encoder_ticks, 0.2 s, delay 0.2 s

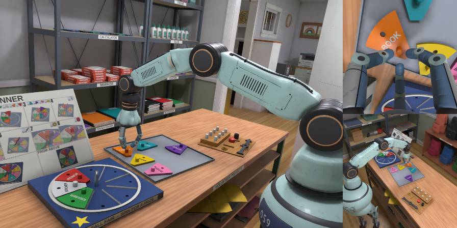R joints 47 61 54 5 61 -165, 445 -496 50, 0 0 -100, -43 90 0, 25, tips 0 -21 146, 18 11 146, -18 10 146. Torso joints 306. Base. Camera 570 582 502, -26 -93 -27, -97 24 10
2586,2747,2661,2103,2742,168,25,0,-21,146,18,11,146,-18,10,146,306,0,0,2048

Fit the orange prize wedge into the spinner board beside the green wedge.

2586,2768,2647,2103,2735,167,24,0,-19,146,16,10,146,-16,9,146,306,0,0,2048
